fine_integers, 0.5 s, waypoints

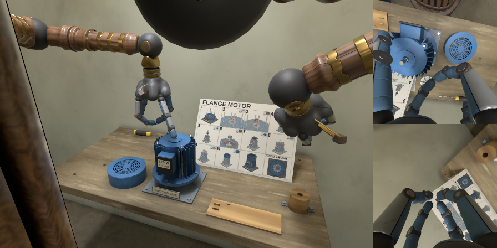R 580 -412 288, 78 -26 -57, 12 95 -27, 19, tips 0 -19 179, 19 0 178, 0 19 178, -20 0 178. L 553 97 234, 0 1 -100, -83 55 1, 4, tips 0 12 162, 131 0 170, 0 -12 162, -131 0 169. Base. Camera -138 -316 569, 85 35 -39, 37 -93 -2
57951,-41212,28822,-141,22045,-3769,1905,0,-1935,17857,1915,-17,17835,24,1930,17834,-1963,-45,17826,55333,9701,23401,-14855,27675,155,386,0,1186,16169,13104,14,16961,10,-1160,16178,-13127,-15,16944,0,0,0

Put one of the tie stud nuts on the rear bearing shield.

57962,-41269,28805,-154,22041,-3764,1915,0,-1939,17863,1945,-16,17850,24,1929,17820,-1990,-45,17839,57933,-2430,23549,-24252,19936,99,0,0,1010,16054,13071,12,16984,9,-811,15954,-13094,-20,16967,10,8,-3
